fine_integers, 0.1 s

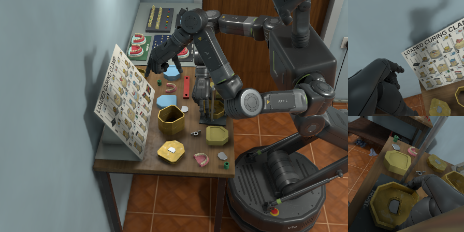R 391 -36 29, -18 12 -98, 42 91 3, 88, tips 15 -7 124, 23 95 126, 6 97 126, -10 43 56, -22 42 51. L 596 129 385, 0 0 -100, -100 0 0, 72, tips 15 12 123, 16 -105 124, 6 -44 76, -10 -40 69, -22 -38 65. Base. Camera 698 1188 1219, -9 -71 -70, -99 15 -3
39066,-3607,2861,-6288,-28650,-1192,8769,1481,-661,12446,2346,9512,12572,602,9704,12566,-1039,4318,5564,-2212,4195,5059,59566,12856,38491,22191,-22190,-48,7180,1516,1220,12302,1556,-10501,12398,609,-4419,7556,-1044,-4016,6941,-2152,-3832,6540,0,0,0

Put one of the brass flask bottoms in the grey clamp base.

39015,-3635,2755,-6268,-28626,-1124,6151,1488,238,12595,2298,8960,12672,604,9101,12566,-1061,4346,5554,-2171,4194,5050,59569,12870,38504,22187,-22190,-54,7202,1507,1200,12309,1565,-10565,12421,631,-4397,7436,-1014,-3980,6580,-2064,-3893,6164,1,-1,0
